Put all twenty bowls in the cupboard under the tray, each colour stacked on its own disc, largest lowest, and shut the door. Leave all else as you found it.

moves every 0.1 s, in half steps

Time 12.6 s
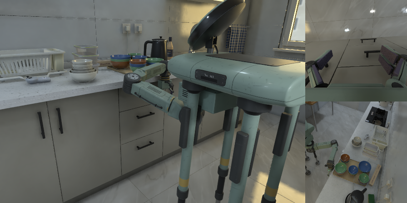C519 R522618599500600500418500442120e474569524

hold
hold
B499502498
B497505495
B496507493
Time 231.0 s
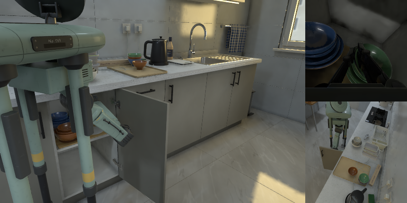C519 R365642602435550558554476581009e463637503

hold
hold
hold
hold
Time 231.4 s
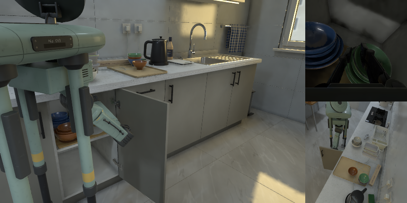C519 R365642602436550558554476581025e463637503

R500496500500500502500
R500482500502498504500
R502468498505496506500
R509458489509494507500
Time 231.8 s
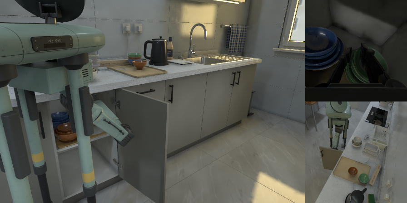C519 R365638601433547558553476581025e464637503

R518458478511492509500
R533464461511490507500
R545470444510486505500
R556478429510484505500
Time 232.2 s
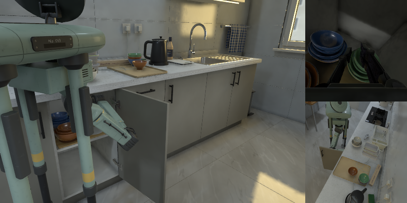C519 R373630591426538556547471583025e471638494

R563484420508484505500
R569486416506484505500
R571486416505486506500
R569484418503486508500
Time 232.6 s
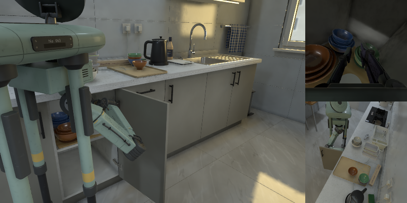C519 R388626573420532550541468586025e481638473

R567484418503486510500
R569480420501488512500e513494400
R571478420499488512500e501498400
R571474422499490512500e494496406
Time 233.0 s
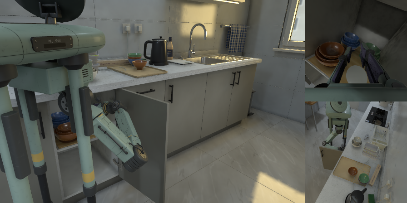C519 R403622556414524544537471588025e484637451

R571470422499490514500e488494411
R570466424499492514500e487492419
R574462425499494512500e485488423
R570456430499494510500
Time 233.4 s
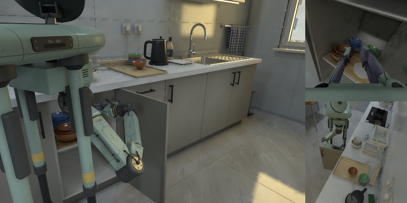C519 R419614540410515542537474589025e481635431

R571450434497496510500
R569442440497500506500
R568434448496502502500
R567424458494502497500
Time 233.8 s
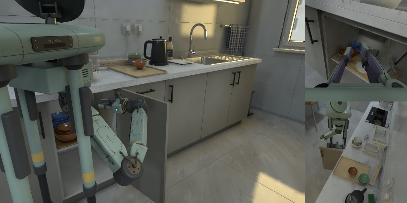C519 R434600528410514542539477589025e480630420

R562418471494504495505
R555416489493504491500
R551418508493504491500
R545422530493504491500
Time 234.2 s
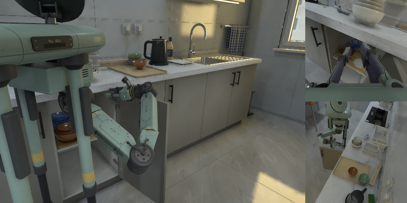C519 R445582527413523544540479589030e492615420

R536430549495504490500
R532438571495502490500
R532444586495502490500e559416579
R528448594497504490500e549416582
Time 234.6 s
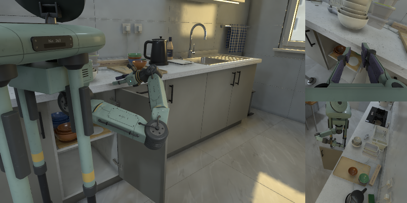C519 R452569542416532544540479589030e506597434

R526452596497506492500e537420581
R525458600497506492500
R525462602497506492500
R523464604497506492500
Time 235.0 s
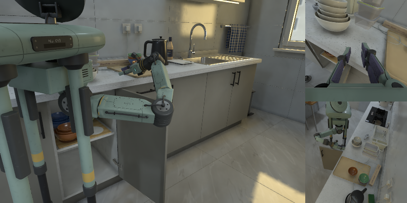C519 R458561564420538546541479589030e512581453

R521466607497506492500
R521470607497508490500
R521472609499510490500
R521474609499510492500
